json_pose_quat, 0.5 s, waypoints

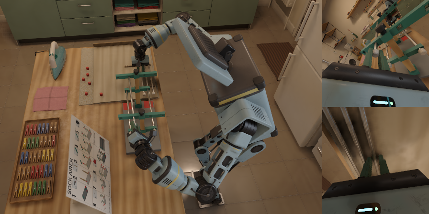R 455 -496 22, 0 0 -100, 100 3 0, 21. L 530 140 270, 18 -98 -12, -57 0 -82, 17. Base. Camera 532 995 1384, -9 -65 -76, -99 12 2
{"right": {"position": [0.455, -0.496, 0.022], "rotation": [0.001, -0.696, -0.718, -0.001], "gripper": 0.021}, "left": {"position": [0.530, 0.140, 0.270], "rotation": [0.137, 0.286, -0.692, 0.648], "gripper": 0.017}, "base": [0.000, 0.000, 0.000]}

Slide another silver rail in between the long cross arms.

{"right": {"rotation": [0.000, -0.701, -0.713, -0.002]}, "left": {"position": [0.530, 0.127, 0.271], "rotation": [0.138, 0.285, -0.691, 0.649], "gripper": 0.000}}
